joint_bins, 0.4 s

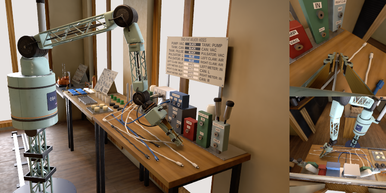R joints 7 69 104 10 -39 -2, 982 -146 50, 69 -19 -70, -26 -97 0, 14. Torso joints 335. Base. Camera 947 -1480 639, -12 96 -24, 99 13 2

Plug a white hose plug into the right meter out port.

145 119 115 38 149 152 0 128 128 128 128
